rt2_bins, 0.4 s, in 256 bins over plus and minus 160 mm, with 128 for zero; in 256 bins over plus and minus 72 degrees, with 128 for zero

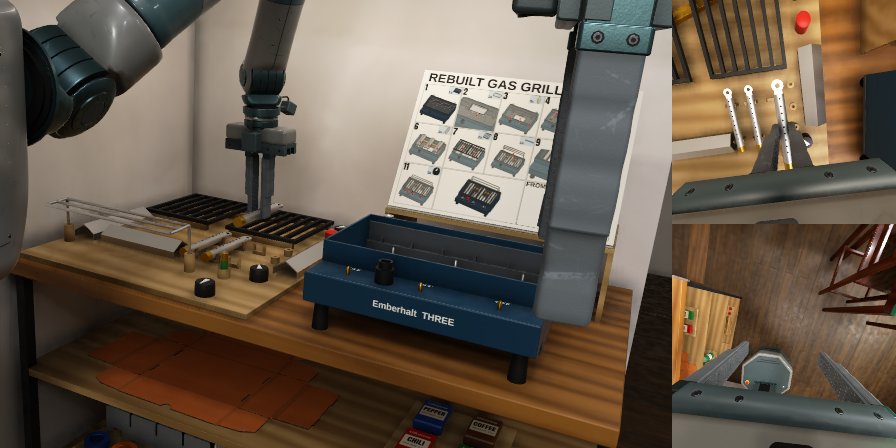R 667 -95 361, 0 0 -100, 0 -100 0, 128. L 151 708 120, 2 1 -100, 99 -13 2, 17. Base. Camera 644 -469 468, -26 92 -27, 95 29 8

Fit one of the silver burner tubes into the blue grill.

0 128 128 128 128 128 128 0 194 111 154 128 124 127 254 128 128 128
